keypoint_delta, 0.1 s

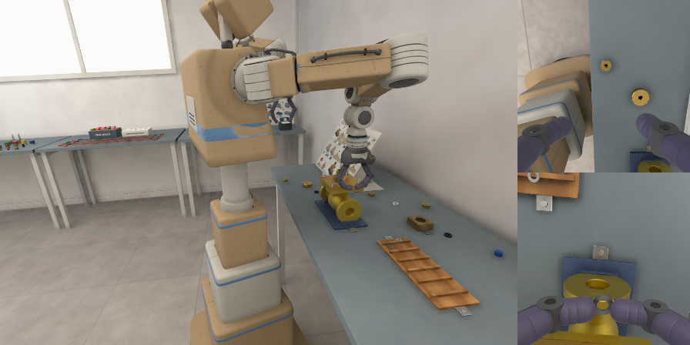R 290 354 776, 1 100 -1, -99 1 -16, 9, tips 0 -14 129, 0 12 130. L 107 188 1249, 0 100 0, 99 0 14, 50, tips 0 33 146, 0 -33 147. Base. Camera 504, -2 34 94, 100 5 0

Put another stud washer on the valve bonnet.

R473476541489500498507499500t500505497i500493496 L500500500495499500504500501t500500500i500499500 B500500500
